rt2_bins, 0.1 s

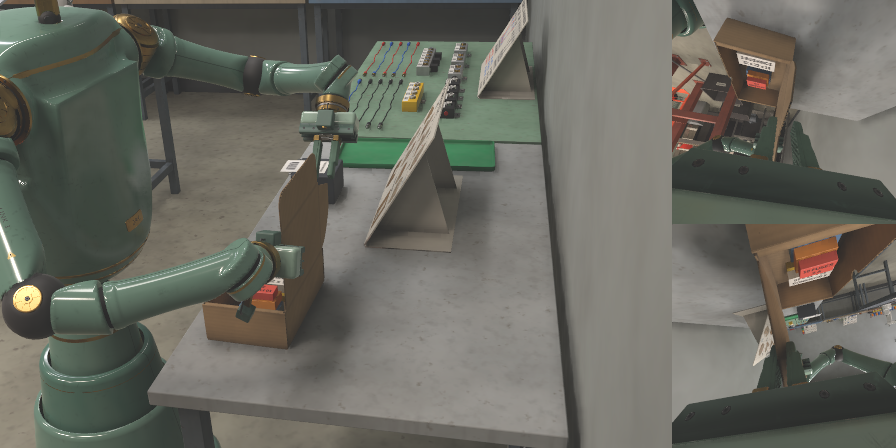R 485 -78 178, 0 93 -37, -100 0 1, 8. L 487 161 229, 3 -71 -70, 100 3 2, 21. Base. Camera 886 -1151 805, -25 86 -45, 97 26 -4

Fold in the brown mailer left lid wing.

0 128 128 128 128 128 128 238 132 130 118 128 128 127 231 128 128 128
